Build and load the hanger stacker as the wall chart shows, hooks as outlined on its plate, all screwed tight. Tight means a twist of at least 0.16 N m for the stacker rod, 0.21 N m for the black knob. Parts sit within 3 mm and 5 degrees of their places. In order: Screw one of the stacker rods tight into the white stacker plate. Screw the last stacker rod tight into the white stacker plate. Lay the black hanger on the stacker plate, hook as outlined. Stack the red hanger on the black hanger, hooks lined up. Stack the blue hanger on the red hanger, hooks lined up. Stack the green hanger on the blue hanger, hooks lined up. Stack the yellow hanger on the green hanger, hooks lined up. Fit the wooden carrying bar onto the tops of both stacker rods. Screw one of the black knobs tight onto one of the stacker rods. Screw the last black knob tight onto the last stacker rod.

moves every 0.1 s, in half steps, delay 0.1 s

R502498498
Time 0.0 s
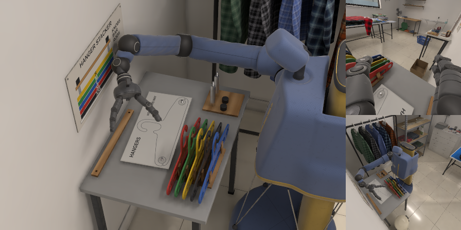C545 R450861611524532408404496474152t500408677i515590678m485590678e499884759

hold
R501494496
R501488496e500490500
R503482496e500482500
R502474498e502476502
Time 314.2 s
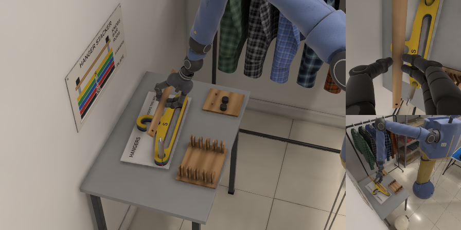C545 R480883660457590511587545478020t500462676i515504673m485504673e543697645

hold
hold
R500494500496500487500
R496492499494500475500
R492488499493500469500
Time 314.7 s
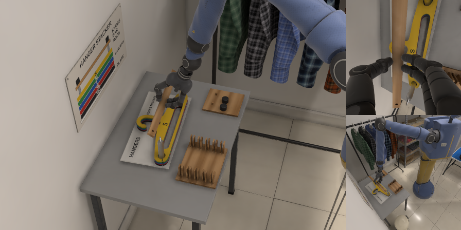C545 R479883660462592509589539478020t500462676i515504673m485504673e543697645

R494488499491500466500
R492488501491500464500
R492488501491500464500
R492490501491500464500
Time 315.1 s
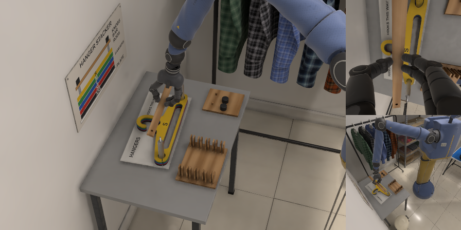C545 R478882660486599503596514476020t500462676i515504673m485504673e541696643

R494490499491500466500
R496490499493500469500
R496490499494500475500
R498494500498500486500
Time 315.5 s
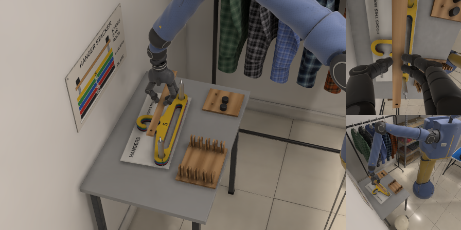C545 R477881660510599497597490476020t500462676i515504673m485504673e536702641

hold
R504496499500500498500
hold
hold
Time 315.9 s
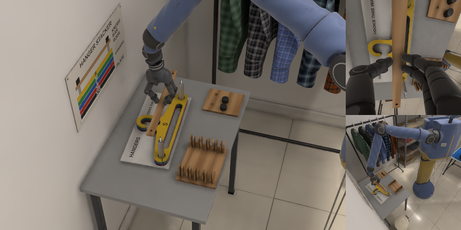C545 R477880660515599496596485476020t500462676i515504673m485504673e534705640

hold
R519496495
R536496489
R544496488
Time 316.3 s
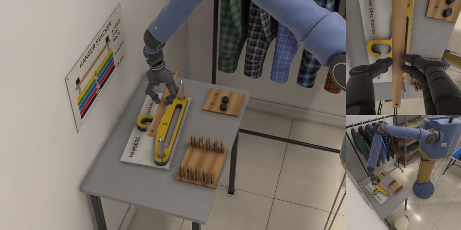C545 R479880660515599497596485476020t500462676i515504673m485504673e534705640

R540496488
R531502493
R519508495
R510506498498500500500
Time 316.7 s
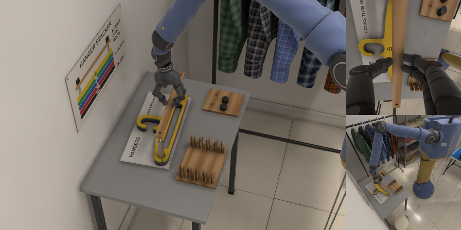C545 R486881658514599497596485476020t500462676i515504673m485504673e536701640

hold
hold
hold
hold
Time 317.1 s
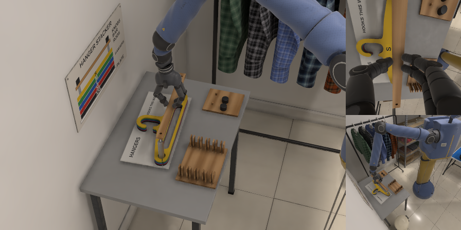C545 R487882658515599496596485476020t500462676i515504673m485504673e536702640

hold
R502500500
R502504500
R502508500
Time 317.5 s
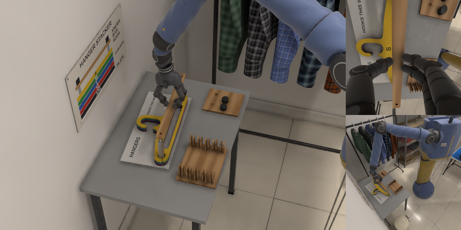C545 R487883658515599496596485476020t500462676i515504673m485504673e536702641

R504496501
hold
hold
hold
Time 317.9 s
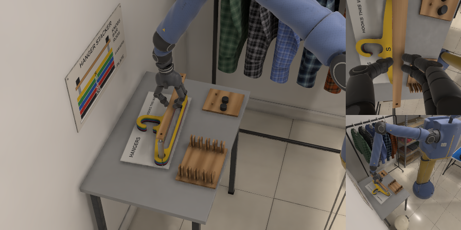C545 R487883658515599496596485476020t500463676i515505673m485505673e536703641

R502496498
R502496498
hold
R502494500
R500492500
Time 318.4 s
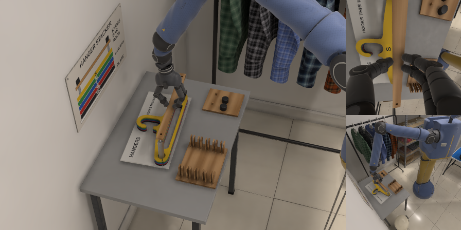C545 R487883658515599496596485476020t500463676i515505673m485505673e535702641

R500492498498500498500
R500494498499500496500
R498496498499500496500
R498494498499500496500
